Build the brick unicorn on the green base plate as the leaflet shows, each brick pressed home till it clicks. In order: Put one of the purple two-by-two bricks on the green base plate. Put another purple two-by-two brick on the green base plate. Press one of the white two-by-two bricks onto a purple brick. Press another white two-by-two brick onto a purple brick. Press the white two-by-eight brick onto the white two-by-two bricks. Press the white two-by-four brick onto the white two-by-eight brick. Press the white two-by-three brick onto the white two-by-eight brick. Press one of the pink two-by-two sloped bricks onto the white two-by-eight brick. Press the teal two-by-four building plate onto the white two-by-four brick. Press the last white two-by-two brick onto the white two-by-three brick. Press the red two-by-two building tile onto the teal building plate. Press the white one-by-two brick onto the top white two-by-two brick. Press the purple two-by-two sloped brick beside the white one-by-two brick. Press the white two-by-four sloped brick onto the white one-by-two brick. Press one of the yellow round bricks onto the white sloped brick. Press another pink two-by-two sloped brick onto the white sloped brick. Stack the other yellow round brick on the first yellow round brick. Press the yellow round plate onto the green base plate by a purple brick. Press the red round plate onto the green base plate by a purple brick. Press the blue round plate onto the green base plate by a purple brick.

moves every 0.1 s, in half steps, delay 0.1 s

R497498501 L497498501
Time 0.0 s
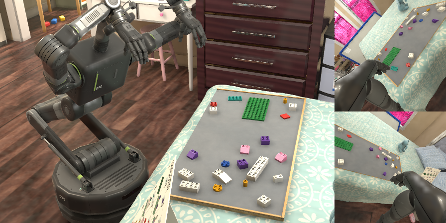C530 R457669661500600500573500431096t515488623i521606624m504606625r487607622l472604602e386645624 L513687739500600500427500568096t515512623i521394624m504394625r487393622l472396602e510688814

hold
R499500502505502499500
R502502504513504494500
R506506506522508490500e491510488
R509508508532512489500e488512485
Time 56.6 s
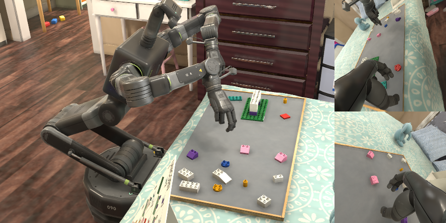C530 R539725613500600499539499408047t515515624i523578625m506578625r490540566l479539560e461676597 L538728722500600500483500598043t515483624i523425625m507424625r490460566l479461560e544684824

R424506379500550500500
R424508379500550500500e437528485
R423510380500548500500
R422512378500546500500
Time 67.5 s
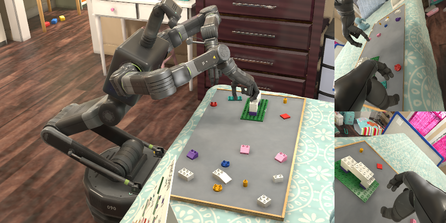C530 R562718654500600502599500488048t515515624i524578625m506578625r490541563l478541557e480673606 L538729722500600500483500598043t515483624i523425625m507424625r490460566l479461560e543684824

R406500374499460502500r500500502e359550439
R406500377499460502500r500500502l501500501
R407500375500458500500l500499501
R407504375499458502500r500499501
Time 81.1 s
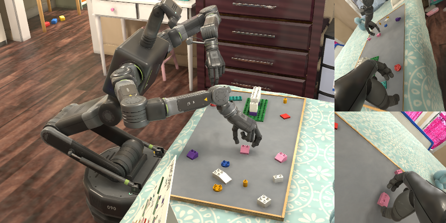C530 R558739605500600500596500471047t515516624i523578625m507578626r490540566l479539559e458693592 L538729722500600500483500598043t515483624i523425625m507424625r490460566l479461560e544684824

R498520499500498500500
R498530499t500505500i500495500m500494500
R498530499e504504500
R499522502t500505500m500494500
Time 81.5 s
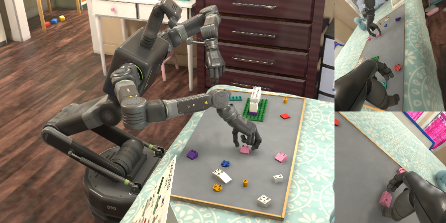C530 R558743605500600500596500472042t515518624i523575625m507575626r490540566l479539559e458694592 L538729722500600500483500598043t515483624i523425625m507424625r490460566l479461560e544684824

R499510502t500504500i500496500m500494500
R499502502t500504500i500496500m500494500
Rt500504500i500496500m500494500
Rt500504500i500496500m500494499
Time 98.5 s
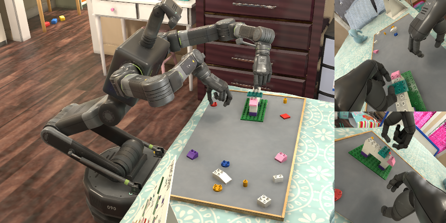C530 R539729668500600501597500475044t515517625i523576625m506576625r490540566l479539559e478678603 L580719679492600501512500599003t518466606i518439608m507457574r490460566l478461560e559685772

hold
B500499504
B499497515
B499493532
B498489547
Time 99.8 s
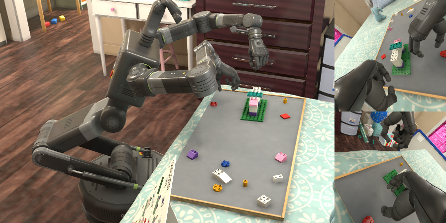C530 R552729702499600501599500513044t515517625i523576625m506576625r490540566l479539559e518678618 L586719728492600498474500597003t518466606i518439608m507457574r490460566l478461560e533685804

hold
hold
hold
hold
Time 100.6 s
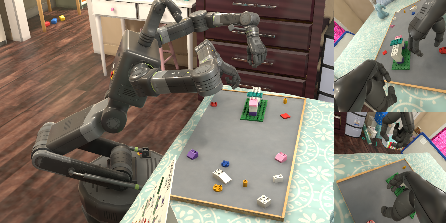C530 R553729704499600501599500515045t515517625i523577625m506577625r490540566l479539559e523679620 L586719732492600498471500596003t518466606i518439608m507457574r490460566l478461560e528685808

R504500390500514500500
R504500364500518500500e400534406
R505500350500522500500
R505498346498524499500
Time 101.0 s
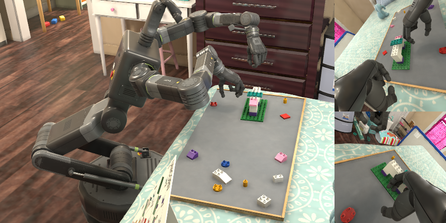C530 R554729682500600502600500506046t515516625i523578625m506578625r490540566l479539559e509684606 L586719732492600498471500596003t518466606i518439608m507457574r490460566l478461560e528685808

R505500346497526501500
R507500347497528501500
R507500347500530500500
R505500346498532499500
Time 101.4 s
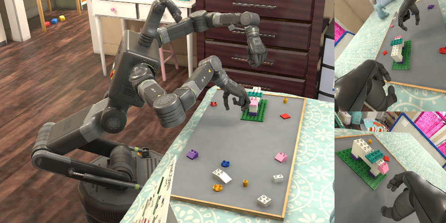C530 R556729653500600501599501489046t515516625i523578625m506578625r490540566l479539559e487693592 L586719732492600498471500596003t518466606i518439608m507457574r490460566l478461560e528685808

R505502346498532499500
R506500349497534501500
R506500349498534499500
R506502349498534499500
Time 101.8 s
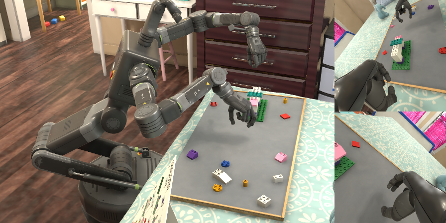C530 R557730624500600501595501468046t515516625i523578625m506578625r490540566l479539559e471700588 L585719732492600498471500596003t518466606i518439608m507457574r490460566l478461560e528685808

R507502347498532499500e467516496
R507502347497532501500e482512498
R507502347497532501500e491508499
R507500347498532499500e500500500
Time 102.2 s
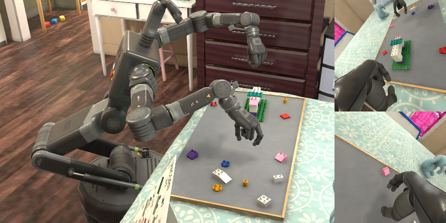C530 R559731594500600501586501449046t515516625i523578625m506578625r490540566l479539559e463703587 L586719732492600498471500596003t518466606i518439608m507457574r490460566l478461560e529685808

R504502348498530499500e510496499
R505504346498528499500
R507508347498526499500
R507508350498524499500
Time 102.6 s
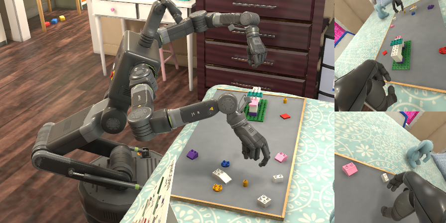C530 R560732565500600501575501433046t515516625i523578625m506578625r490540566l479539559e464703587 L585719732492600498471500596003t518466606i518439608m507457574r490460566l478461560e529685808

R508510353498522499500
R508512369497518498500e563480508
R507516392497514498500e563478508
R504516425e549484509
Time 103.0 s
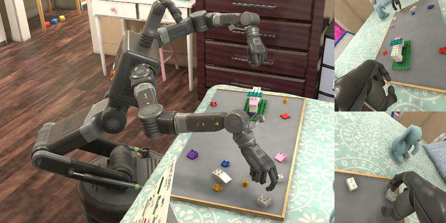C530 R562736538500600502565501424046t515516625i523578625m506578625r490540566l479539559e473700588 L586719732492600498471500596003t518466606i518439608m507457574r490460566l478461560e528685808

R504518455e536490506
R504512482
hold
hold
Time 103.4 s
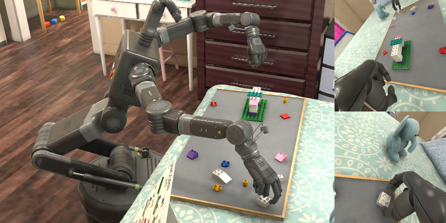C530 R563739529500600501563500423046t515516625i523578625m506578625r490540566l479539559e480698590 L586719732492600498471500596003t518466606i518439608m507457574r490460566l478461560e528685808

hold
hold
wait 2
R499496506
hold
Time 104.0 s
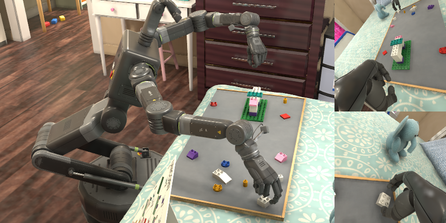C530 R563739529500600500563500423046t515516625i523578625m506578625r490540566l479539559e480698590 L586719732492600498471500596003t518466606i518439608m507457574r490460566l478461560e528685808

hold
hold
R495508501
R493520500499498502500t500504500i500498500m500497500
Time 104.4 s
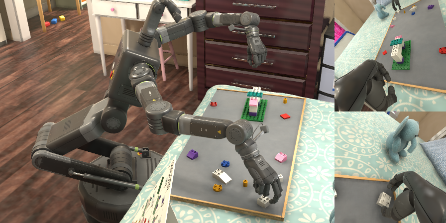C530 R563739530500600500563500423046t515516625i523578625m506578625r490540566l479539559e479698590 L586719732492600498471500596003t518466606i518439608m507457574r490460566l478461560e528685808

R493524500t500506500i500496500m500495500
R496518502i500496500m500495500
R498510503t500505500i500496500m500495500
R498504503t500504500i500496500m500495500
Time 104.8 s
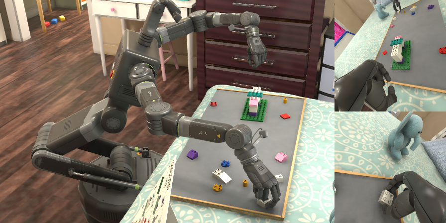C530 R562744529500600500564500423037t515522625i523574625m506573625r490540566l479539559e479699589 L586719732492600498471500596003t518466606i518439608m507457574r490460566l478461560e528685808

Rt500504500i500496500m500495500
Rt500505500i500496500m500495500
Rt501500500i500496500m500499500
Ri500496500m500500499
Rt501510497i500498499m500495498
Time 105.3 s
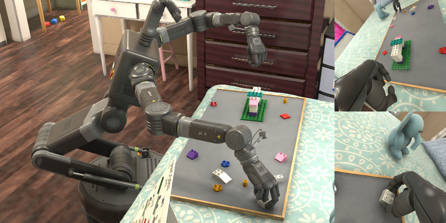C530 R562744529500600500564500423030t515524625i524569625m506569626r490540566l479539559e478699589 L586719732492600498471500596003t518466606i518439608m507457574r490460566l478461560e528685808

R499488506t502527491i499491497m500487495r500500498l500500498
R500470512t504540483i498483494m499481492r500500497l501500497
R504454535500498500500t504542481i497480494m499479491r500500497
R508448571500496500500i497480493r500500497l501501497
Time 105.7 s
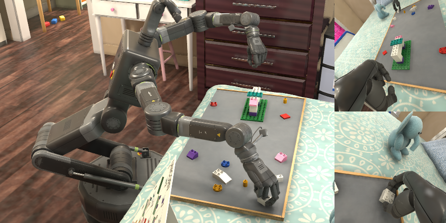C530 R562741530500600500564500423025t515528624i524568625m506568625r490540564l479539557e478699589 L586719732492600498471500596003t518466606i518439608m507457574r490460566l478461560e528685808

R513450609500492500500t504540481r500500497
R516456634500490500500m499478490r500500497l500500498
R520462648500488500500r500500497l500500498
R520468651502486501500
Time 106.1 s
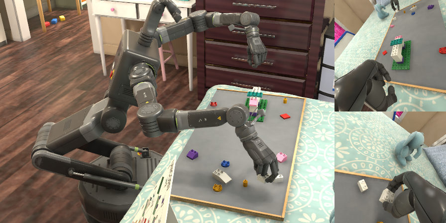C530 R565733551500600499568499426025t515528624i523568625m507568625r490540560l479540554e473699588 L585719732492600498471500596003t518466606i518439608m507457574r490460566l478461560e528685808

R520470651502484501500r500501497l500501498
R520472651503482499500
R521474653503482499500
R521476653502480501500r499501499l500501499
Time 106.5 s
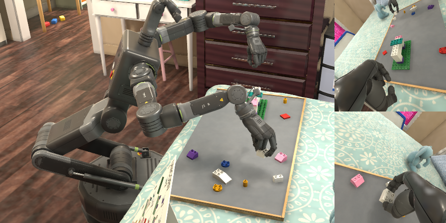C530 R569728579501600499575499434025t515528624i523568625m508568625r490541557l479541552e472699588 L586719732492600498471500596003t518466606i518439608m507457574r490460566l478461560e528685808

R522476656503480502500e550480510 Le501502498
R522476656502480501500e557474514
R520474651502480501500r500502499e563470515
R520478651502480501500e568468523
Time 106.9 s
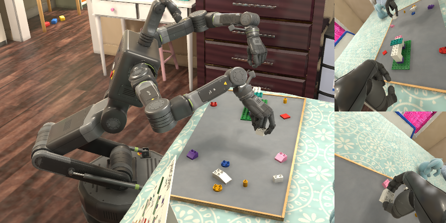C530 R573724608500600500583500443025t515528624i523568625m508568625r490542557l478542551e480696590 L586719732492600498471500596003t518466606i518439608m507457574r490460566l478461560e528685808

R519478650502480501500e576466530
R520478651502480501500e581462536
R519480652502480501500e585462545
R520480651502482501500e589462554
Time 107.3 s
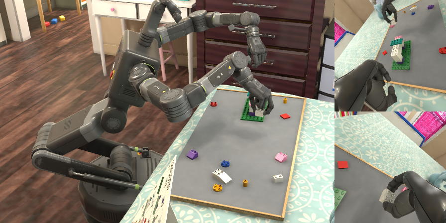C530 R577720636499600501589501455025t515528624i523568625m508568625r490543556l478542551e493690595 L585719732492600498471500596003t518466606i518439608m507457574r490460566l478461560e528684808

R519480652500482500500e591462565
R520482651501484498500e591462574
R521484653501484498500e588464582
R520488648503488499500e582470588
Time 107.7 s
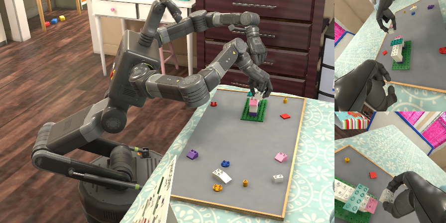C530 R581717665499600501594501465025t515528624i523568625m508568625r490543556l478542551e510682607 L586719732492600498471500596003t518466606i518439608m507457574r490460566l478461560e528684808

R519492638502490501500e576476591
R515500622500492500500e566486587
R510512591500494500500e548496567
R506522555501496498500
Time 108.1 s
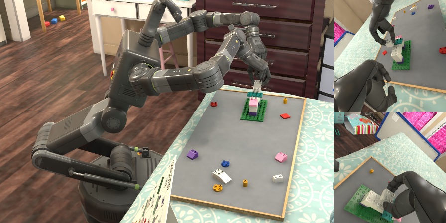C530 R584717690499600501596501471025t515528624i523568625m508568625r490543556l478542551e524677623 L585719732492600498471500596003t518466606i518439608m507457574r490460566l478461560e528684808

R503520525
hold
hold
R497498501
